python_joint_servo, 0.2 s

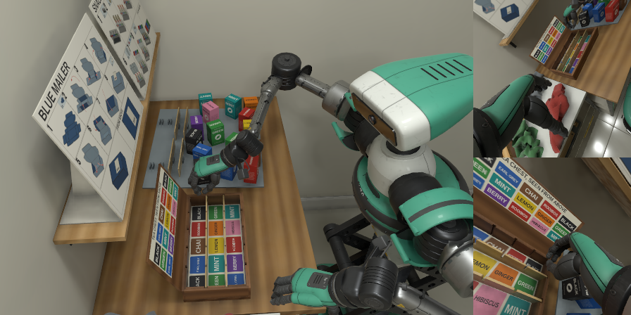R joints 114 55 -106 121 44 -69 84, 560 -163 119, 20 -1 -98, 98 -10 20, 1, tips 16 41 121, 23 57 123, 6 57 123, -10 40 64, -21 39 58. L joints 97 102 -59 130 115 -73 -9, 375 299 248, 0 -1 -100, -77 64 -1, 96, tips 15 12 123, 21 -106 124, 4 -106 125, -13 -107 122, -28 -104 102. Torso joints 192. Base. Camera 571 683 1026, -10 -73 -68, -99 14 -1
right.servo_j([1.982, 0.964, -1.856, 2.112, 0.775, -1.207, 1.460])
right.gripper.move(0.001)
right.move_thumb(0.016, 0.041, 0.121)
right.move_index(0.023, 0.057, 0.123)
right.move_middle(0.006, 0.057, 0.123)
right.move_ring(-0.010, 0.040, 0.064)
right.move_little(-0.021, 0.039, 0.058)
left.servo_j([1.692, 1.787, -1.034, 2.263, 2.001, -1.272, -0.159])
left.gripper.move(0.096)
left.move_thumb(0.015, 0.012, 0.123)
left.move_index(0.021, -0.106, 0.124)
left.move_middle(0.004, -0.106, 0.125)
left.move_ring(-0.013, -0.107, 0.122)
left.move_little(-0.028, -0.104, 0.102)
torso.move(0.192)
base.move(0.000, 0.000, 0.000)

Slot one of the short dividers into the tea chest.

right.servo_j([1.974, 1.082, -1.844, 2.036, 0.829, -1.101, 1.295])
right.gripper.move(0.015)
right.move_thumb(0.015, 0.032, 0.123)
right.move_index(0.023, 0.062, 0.125)
right.move_middle(0.006, 0.061, 0.125)
right.move_ring(-0.010, 0.040, 0.066)
right.move_little(-0.021, 0.039, 0.059)
